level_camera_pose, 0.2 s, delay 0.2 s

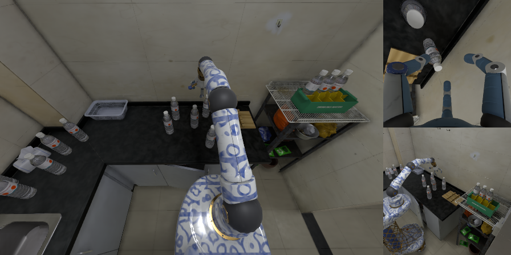R 58 537 758, -5 91 42, -10 -42 90, 76, tips 0 -46 147, 40 23 147, -40 23 147. Base. Head 0 52. Camera 850, 0 78 62, 100 0 0
R515634439495591542490458590076t500500500i500500500m500500500 B500500500 E500500

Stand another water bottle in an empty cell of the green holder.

R514634439495591542490458590075 B501556502 E499500
